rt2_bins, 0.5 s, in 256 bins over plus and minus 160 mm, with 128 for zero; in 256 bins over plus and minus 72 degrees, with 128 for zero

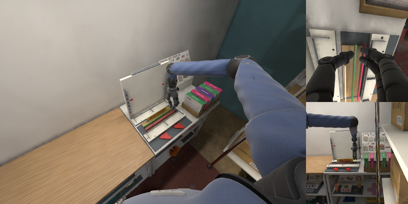R 815 -352 945, -16 -8 -98, -88 -44 17, 15, tips 0 -20 177, 15 18 178, -15 18 178. Base. Camera 138 -24 1746, 68 -14 -72, -20 -98 0

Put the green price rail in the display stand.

0 128 130 102 129 127 127 238 128 131 128 128 125 128 128 125 128 128 128 128
